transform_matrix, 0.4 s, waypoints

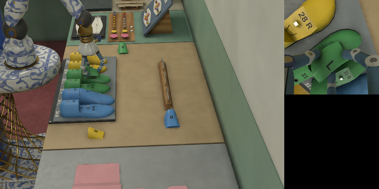R 391 -85 70, 5 -1 -100, 50 -87 3, 49, tips 0 -33 146, 27 16 146, -29 17 146. Base. Camera 565 -1792 1078, 3 83 -56, 100 -4 -2
matrix: 0.867 0.496 0.051 0.391 0.497 -0.868 -0.007 -0.085 0.040 0.032 -0.999 0.070; gripper: 0.049; thumb: 0.000 -0.033 0.146; index: 0.027 0.016 0.146; middle: -0.029 0.017 0.146
base: 0.000 0.000 0.000

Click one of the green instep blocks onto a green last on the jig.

matrix: 0.865 0.497 0.066 0.389 0.498 -0.867 -0.004 -0.085 0.055 0.037 -0.998 0.069; gripper: 0.035; thumb: 0.000 -0.023 0.143; index: 0.024 0.013 0.145; middle: -0.019 0.006 0.142
